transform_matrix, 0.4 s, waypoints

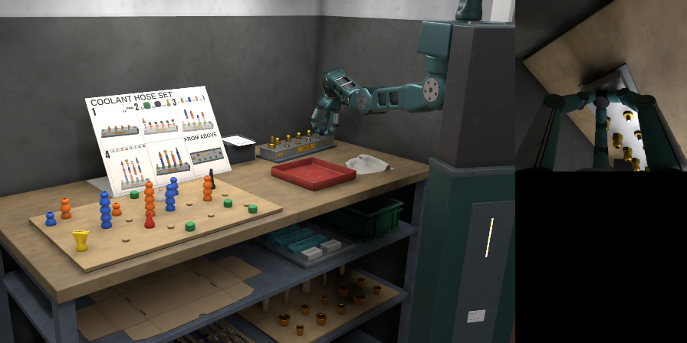R 765 96 61, 16 12 -98, -89 45 -9, 21, tips 0 -19 151, 16 9 151, -16 9 151. Base. Camera -1182 781 548, 93 -20 -31, -21 -98 2
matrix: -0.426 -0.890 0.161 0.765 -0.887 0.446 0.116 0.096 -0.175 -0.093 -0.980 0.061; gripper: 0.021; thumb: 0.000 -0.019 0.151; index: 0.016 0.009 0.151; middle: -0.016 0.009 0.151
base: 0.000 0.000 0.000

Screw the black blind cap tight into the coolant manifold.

matrix: -0.629 -0.755 0.185 0.764 -0.758 0.649 0.070 0.096 -0.173 -0.096 -0.980 0.061; gripper: 0.011; thumb: 0.000 0.006 0.138; index: -0.016 -0.009 0.127; middle: 0.015 -0.009 0.128
